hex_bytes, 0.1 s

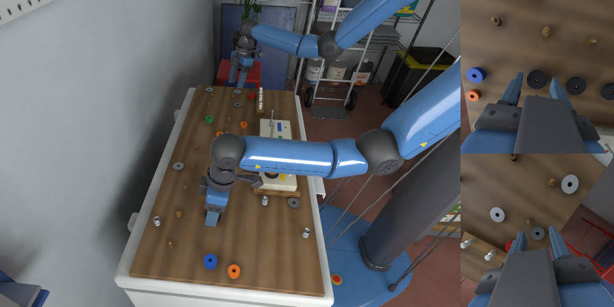R 40 586 1071, -19 97 -14, -59 0 81, 48. L -32 601 414, -16 99 2, 9 0 100, 57. Base. Camera 654, 2 69 73, 100 -2 0

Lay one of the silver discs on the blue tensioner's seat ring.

8008008008008008007D47FB80082780080080064C800800800
